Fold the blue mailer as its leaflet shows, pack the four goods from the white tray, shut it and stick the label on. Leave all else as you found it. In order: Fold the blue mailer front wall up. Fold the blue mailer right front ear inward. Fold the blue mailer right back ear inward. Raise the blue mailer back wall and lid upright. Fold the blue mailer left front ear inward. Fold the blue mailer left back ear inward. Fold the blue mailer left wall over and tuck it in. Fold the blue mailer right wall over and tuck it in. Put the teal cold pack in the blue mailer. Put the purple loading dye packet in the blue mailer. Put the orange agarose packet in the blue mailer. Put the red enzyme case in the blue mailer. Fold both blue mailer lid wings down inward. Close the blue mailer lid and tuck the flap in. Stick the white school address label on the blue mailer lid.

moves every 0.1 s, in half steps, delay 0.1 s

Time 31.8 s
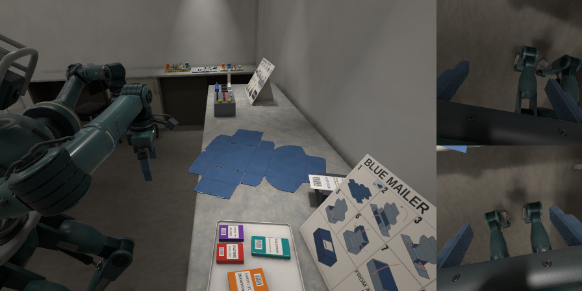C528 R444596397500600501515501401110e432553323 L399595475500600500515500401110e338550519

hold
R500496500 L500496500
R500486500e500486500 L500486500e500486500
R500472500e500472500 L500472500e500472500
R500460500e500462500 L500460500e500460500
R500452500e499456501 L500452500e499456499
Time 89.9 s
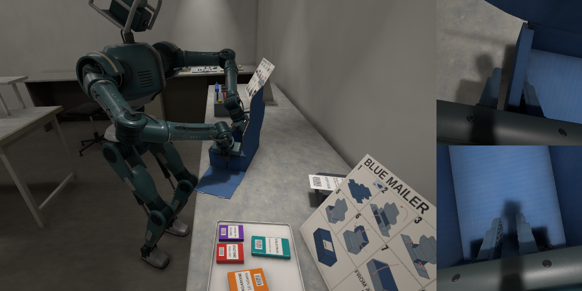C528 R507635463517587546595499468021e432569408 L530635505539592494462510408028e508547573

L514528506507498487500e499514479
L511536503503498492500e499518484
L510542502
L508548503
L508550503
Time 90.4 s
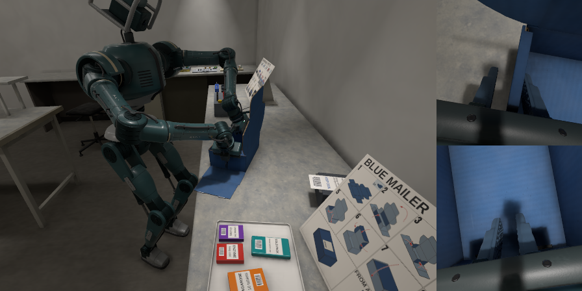C528 R507635463517587546595499467021e432569409 L531634506545589497463516408033e508545570

hold
hold
R491482503501508504480 L504534499499498501540
R486442503501518507500 L500522497493496510540
R489420500498526510500 L497506494490496513540
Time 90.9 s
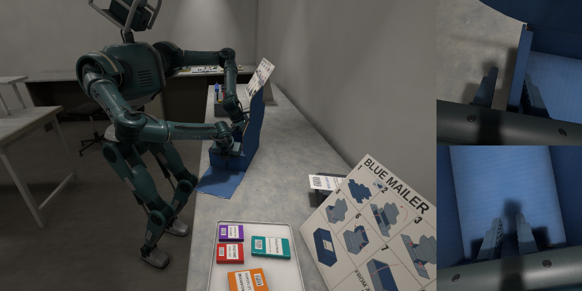C528 R505634463516587546594501466019e431568408 L531635506541591496463513408034e508545571

R487424495497530517500 L497494494490496513540
R485430495497532520500 L496494496495498515540
R482434493497532520500 L492498497502500520540
R482456478495532518500e495460489 L489502500505500523540
R481482463494534517500 L490502501505498523500
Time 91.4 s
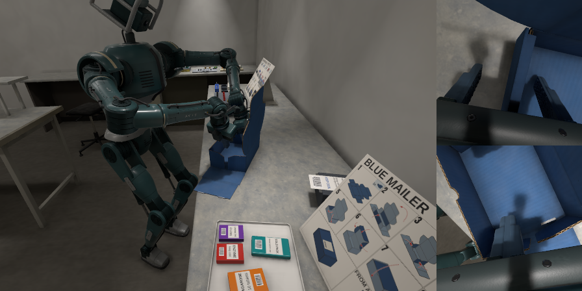C528 R501614462515591538580512441000e429556403 L529634505525597493463503407080e508546574

R480494456493534515500 L490502501505498523500
R481494454493532515500 L490504501504500521500
R481494454491532517500 L496512501504500513500
R480496453491534517500 L499520501e500506486
R481500451491534514500 L500524500
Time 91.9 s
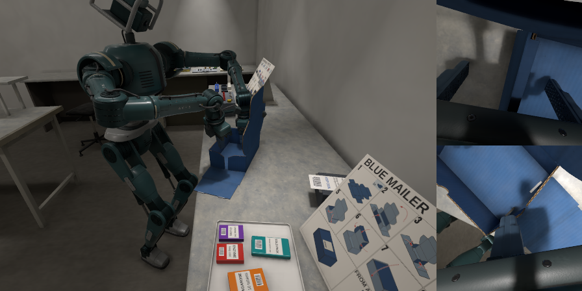C528 R496610451512595528556517419000e424550399 L527635505507600497464500407110e508548572

R481504449493534513500 L500520500
R484510443491534511500e478488488 L500518500500500500500
R486518436491536511500
R487520435491536511500
R486520433491536511500
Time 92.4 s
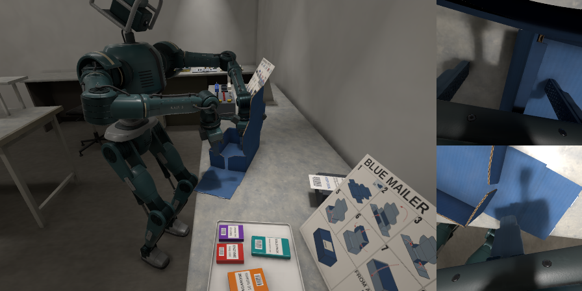C528 R491611436508598517524514404000e419548396 L527638505506600496464498407110e507549572

R484520435490534510500
R484522435491534508500
R487528437491536508500
R489536439491536508500
R489542442491536505500e492504497
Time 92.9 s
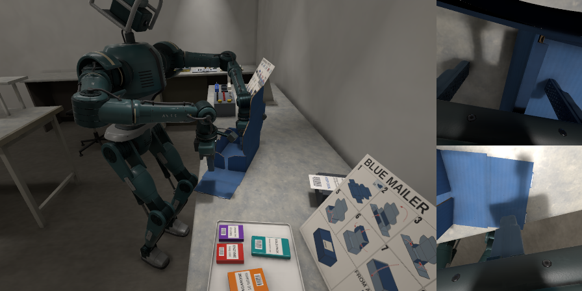C528 R487617419503600507490507401000e414549394 L527638505506600495463498407109e507549572

R490552443491534505500
R495570460494526503500
R498584480496514501500
R499564493
R500534497
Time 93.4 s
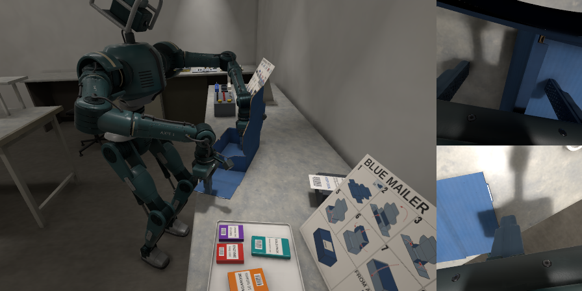C528 R484633407500600500464500407000e414554395 L527638505506600495463498407109e507549572

R503518500
R501516501
R501510501
hold
hold
R505506511
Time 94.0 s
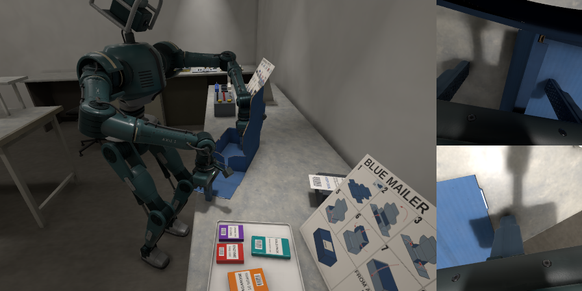C528 R484638407500600499464500407000e415556395 L527638505506600495464498407109e507549572

R508502520
R511502526503500500500
R509500521
R507494513
R505484509
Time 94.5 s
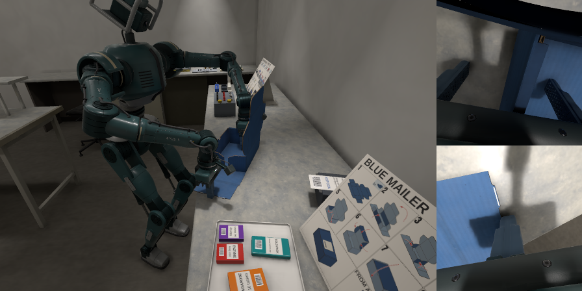C528 R486638411500600500464500407000e417557396 L527638505506600495463498407109e507549572

R505480511e501486499
R507480513e501484499
R508480514
R508480517
R508480517
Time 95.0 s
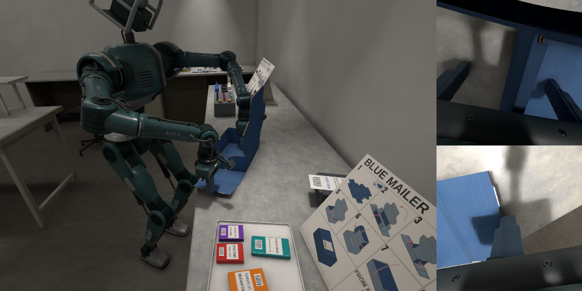C528 R486632411499600499464499407000e417554396 L527638505506600496463498407109e507549572

R509480519
R512472524516498493500
R513464531527498488500
R515470533533500488500
R515480536531500489500
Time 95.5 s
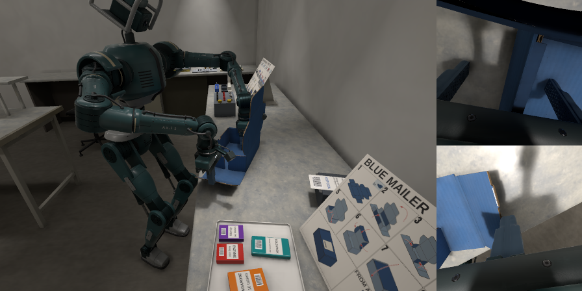C528 R488625415505599510464511407000e415552395 L527638505506600496463498407109e507549572

R516492537531500489500
R515504539533498488500
R511508529534498487500
R508514520534500487500
R508526514534500487500
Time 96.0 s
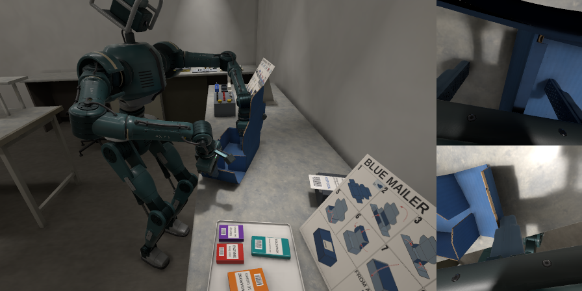C528 R491624424515591539467541415000e410556394 L527638505506600495464498407109e507549572

R507536513534500487500
R507540516536500488500
R507540519533500488500e500542511
R510530516526500489500e501530510
R507508510517500492500
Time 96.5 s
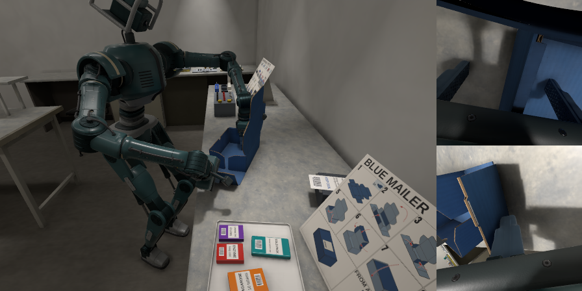C528 R492632427525573564474569432000e407566395 L527638505506600495464498407109e507549572

R507494513514500495500
R507486516514500495540
R505488514513498496540
R504494510513498496540
R504494510511500497540
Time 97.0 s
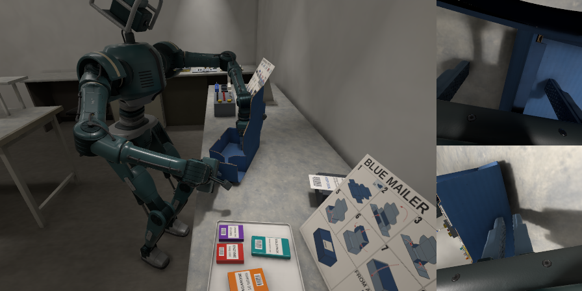C528 R493630429529562573478578442017e407570396 L527638505506600495464498407109e507549572

R505492511509500497540
R505490514507498499533
R507488516507498499500
R507490516
R507492519
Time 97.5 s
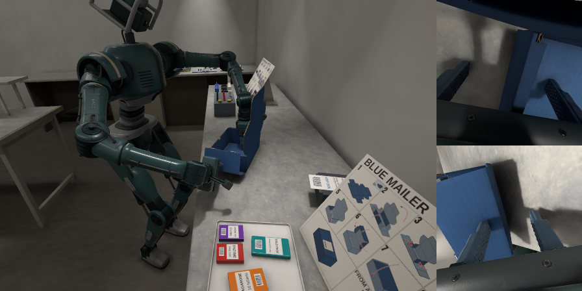C528 R494627432530555578480583448062e407571397 L527638505506600495464498407109e507549572

R508492523
R511492526
R508496520
hold
hold
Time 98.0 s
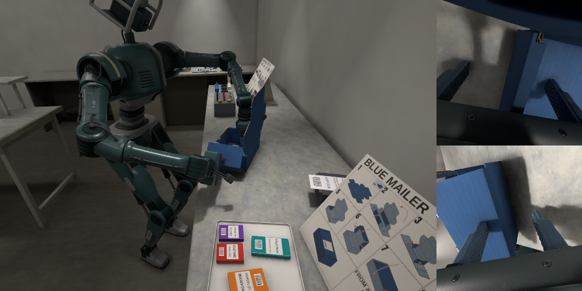C528 R496624436530555578480584449064e408571397 L527638505506600495464498407109e507549572

hold
R509492524494500503500
R517478544490500504500
R523468550486504503500
R523470544483508500500e509466492
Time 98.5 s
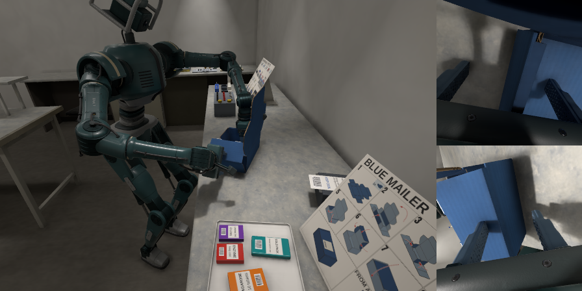C528 R498621442530558575479581446064e409570397 L527638505506600495464498407109e507549572

R523478536477510500500
R521488530470510501500
R519494529466508505500
R516498526466506505500
R516502523466506505500
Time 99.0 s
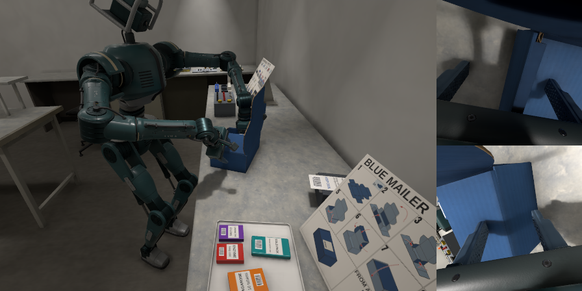C528 R503616451535576555473564429064e414560396 L527638505506600495464498407109e507549572

R514504523466504508500
R514506523466504508500e556460524
R514512520466504505503
R510520513466502508500
R504526507469500511497
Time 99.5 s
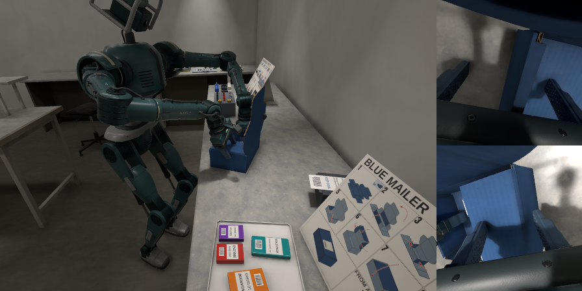C528 R506618456532592524467534412067e429549402 L527638505506600495464498407109e507549572

R504526502469502511500
R506524497470502509492
R507524493469502505500
R510524490470500501493
R509524489477500497500
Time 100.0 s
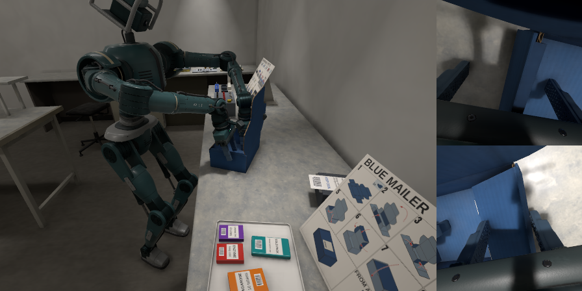C528 R508624456526596498464508407054e439547409 L527638505506600495464498407109e507549572

R509522489487500495490e510502510
R506522486492500494500e504502504
R506522489496500493485e501504501
R502522487497500494500
R500518486500500497481
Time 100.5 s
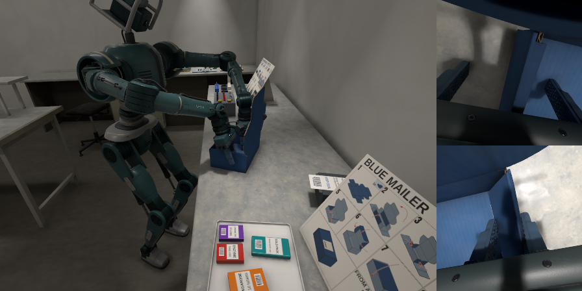C528 R509629452531594487464500407031e442547412 L527638505506600495464498407109e507549572

R499520484500500500500
R499522487499500501500
R499522487496500501500
R496524484496500504484
R496518484497500503500 L500514503
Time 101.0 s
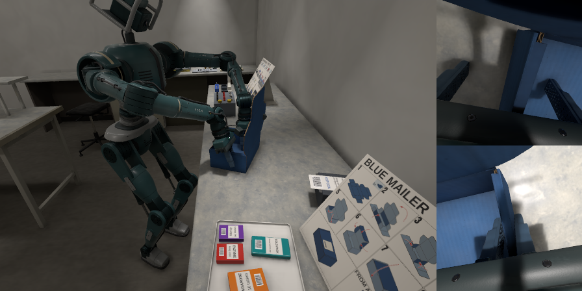C528 R508631450532594485464498407013e441549411 L527638505506600495464498407110e507549572

R497516491
hold
hold
R497522491
R497530491
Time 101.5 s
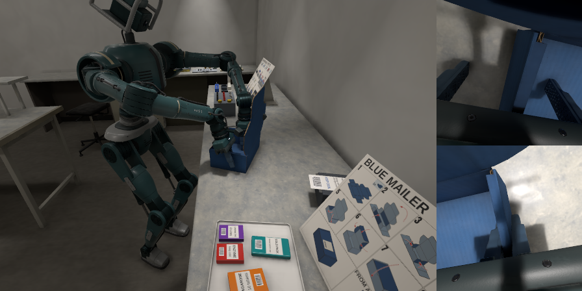C528 R508632450532594486464498407009e440549411 L527638505506600495464498407110e507549572

R497538491
R497546491497500503510
R497546491497500503505
hold
R503520492
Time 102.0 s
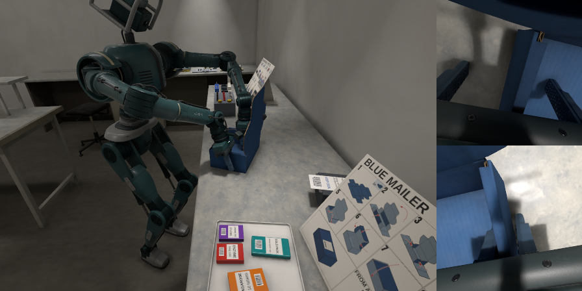C528 R508635450531594486464498407015e441551412 L527638505506600495464498407110e507549572

hold
R503522489494502500500
R505524487492502497500
R505526487490500496500
R505528485489502497500
R505530485487502498500
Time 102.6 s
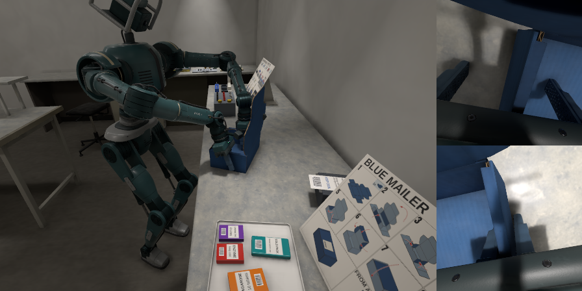C528 R508635449532593485465497406015e441551412 L527638505506600495464498407110e507549572

R505532485486502497518
R506532480478502494500
R508530476470504492500
R506538480478502494500
R505546487
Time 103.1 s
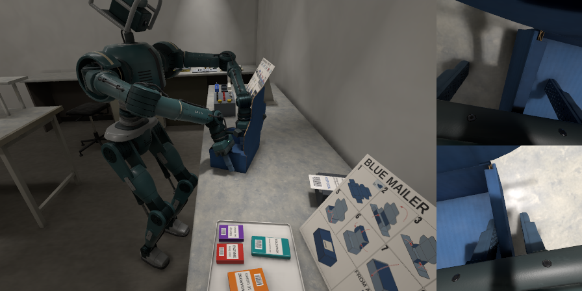C528 R508634448534590475466487407033e443550414 L527638505507600495464498407110e507549572

R502548490493502498500
hold
hold
R503540494501504499483
R501534499511504500500e497510497
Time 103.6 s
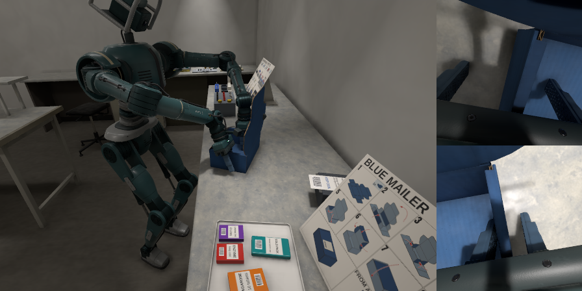C528 R508634447534590473466485407033e443551414 L527638505507600495464498407110e507549572

R501526499514504500500e493506493
R500518497513504502477e487512490
R499516493506504500500e492512494
R502516490e501504501
Re501504501
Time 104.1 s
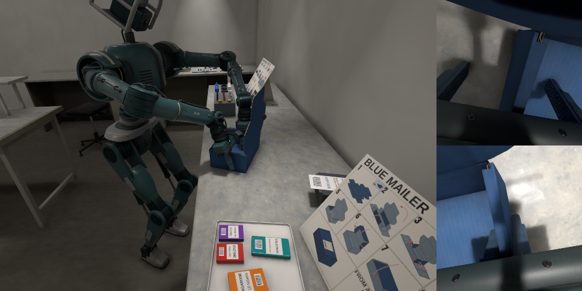C528 R508634449532594486465498406009e441551411 L527638505506600495464498407110e507549572

hold
hold
hold
R500524489
R500530489497502500510
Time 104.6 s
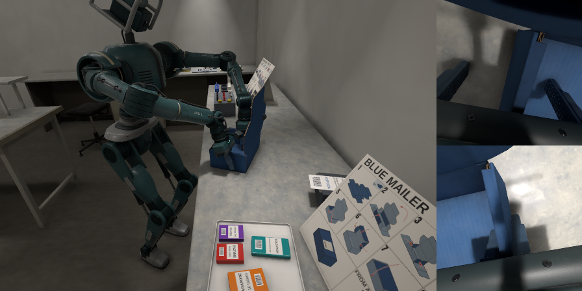C528 R508634449532594486464498407009e441550412 L527638505506600495464498407110e507549572

R500532489497502500504
hold
hold
R502528490496500498500
R502530487493500498500
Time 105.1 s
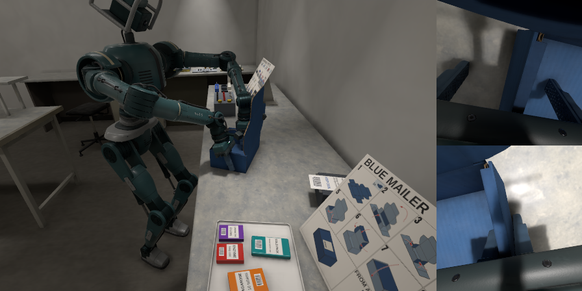C528 R508635449532594485464497407013e441551412 L527638505506600495464498407110e507549572

R503532486489500497509
R502532482484500498500
R500534480480500500500
R500540483
R502544487
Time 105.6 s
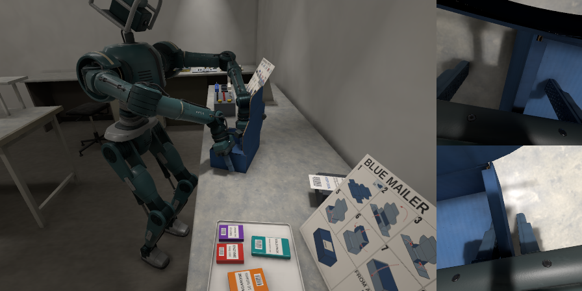C528 R508635448531592477465488407023e443550414 L527638505507600495464498407110e507549572

R502546487
hold
hold
R502520493503502497505 L501470501
R503494500513502499508 L501426501504502499500
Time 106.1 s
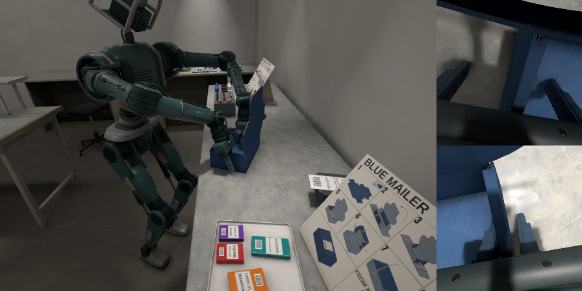C528 R508635448531592478465489407022e443551414 L526637505506600496464498407110e507549572

R503468503516502496500e485478481 L506394497502500496500
R500442508514500497500e482468481 L501396507500500494493e497440523
R491430508510500502500e483464483 L506424541499500493500e493450551
R489432505506500506505 L514460578497500494489e487468582
R481440507503500509500 L516482601497500494500e479486600
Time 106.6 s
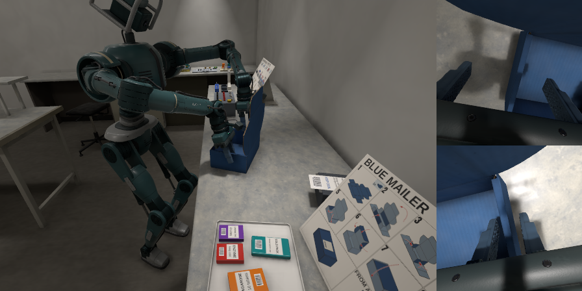C528 R507623449529595489464500407034e439545409 L528614511511599496464500407099e507536580

R471444511503500509512 L518482602497500494492e472488598
R456454512503500509500 L518482602499500493500
R445464514503500509516 L518482602499500493492
R442468517503500509500 L518482602497500494500
R443470519503500506500 L516484595499500496500
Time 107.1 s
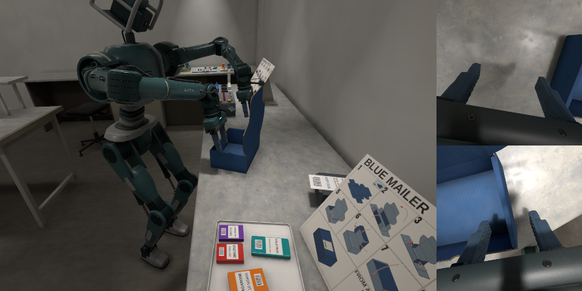C528 R496610453522597492464500407060e434537406 L533609538518598493464500407080e499534607

R464482512501500504500 L510492560500500497500
hold
L503500500
hold
hold
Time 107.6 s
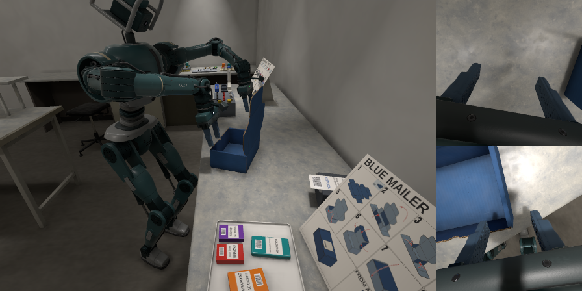C528 R490606455519598492464500407060e431535404 L535607549519598492463500407080e492535618

hold
R499502501 L499502499
L497502500
R499502501
hold
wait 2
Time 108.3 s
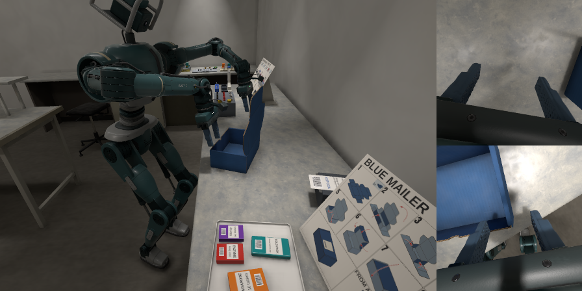C528 R490607455519598492464500407060e431535404 L534607549519598492463500407080e492535618

B500498501
B501494506
R499500499 B502487512
B503480517
B504475522
B504471526
